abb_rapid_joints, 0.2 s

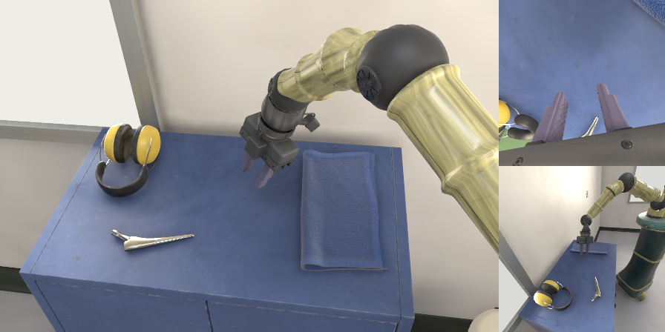R joints 6 62 -4 71 31 38 56, 724 -33 94, 25 23 -94, -96 -4 -26, 37. Torso joints 827. Camera 110 374 811, 61 -39 -69, -58 -81 -5
MoveAbsJ [5.7,61.7,-4.0,71.1,30.5,38.2,56.0], vmax, fine, tool0;
g_MoveTo 37.4;
Set_torso [826.6];

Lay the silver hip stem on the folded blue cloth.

MoveAbsJ [-1.2,62.9,-7.6,68.3,31.7,39.6,67.3], vmax, fine, tool0;
